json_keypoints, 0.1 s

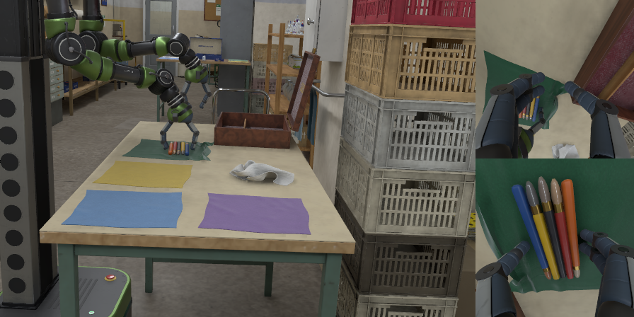R 444 -4 869, 0 0 -100, -100 0 0, 78, tips 0 -48 145, 12 47 146, -12 47 147. L 480 185 991, 0 0 -100, 97 26 0, 30, tips 0 24 146, 12 -24 147, -12 -23 147. Base. Camera 666 -1804 1286, -1 97 -25, 100 2 5
{"right": {"points": [443.9, -4.2, 989.1, 492.6, -3.9, 868.9, 394.5, -4.0, 869.2], "thumb": [0.0, -48.4, 145.4], "index": [11.5, 47.0, 146.5], "middle": [-11.5, 46.7, 146.8]}, "left": {"points": [480.2, 185.1, 1111.3, 504.5, 191.4, 991.3, 455.8, 178.3, 991.3], "thumb": [0.0, 24.2, 145.6], "index": [11.5, -23.5, 146.7], "middle": [-11.5, -23.2, 146.8]}, "base": [0.0, 0.0, 0.000]}

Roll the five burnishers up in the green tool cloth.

{"right": {"points": [443.5, -4.6, 994.4, 492.7, -4.3, 874.3, 393.8, -4.4, 874.6], "thumb": [0.0, -48.8, 145.4], "index": [11.5, 47.5, 146.5], "middle": [-11.5, 46.9, 146.6]}, "left": {"points": [480.2, 185.1, 1111.3, 504.3, 191.4, 991.3, 455.9, 178.3, 991.3], "thumb": [0.0, 24.4, 145.6], "index": [11.5, -23.7, 146.6], "middle": [-11.5, -23.3, 146.8]}, "base": [0.1, 0.1, 0.000]}
